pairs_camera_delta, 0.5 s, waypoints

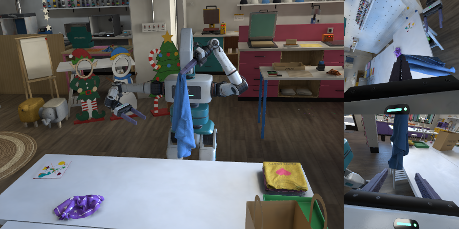R -211 35 2077, 82 48 -30, -49 33 -81, 91. L 60 -242 1855, -72 68 -15, 15 36 92, 3. Base. Camera 1725, -4 -93 -35

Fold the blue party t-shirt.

R: position x=+0 y=+0 z=+0 rotation rx=-0.4 ry=-0.1 rz=+0.3 | L: position x=-1 y=-1 z=+1 rotation rx=-0.2 ry=-0.2 rz=+0.1 grip=+2 | base forward=+0 left=+0 turn_left=-0.1
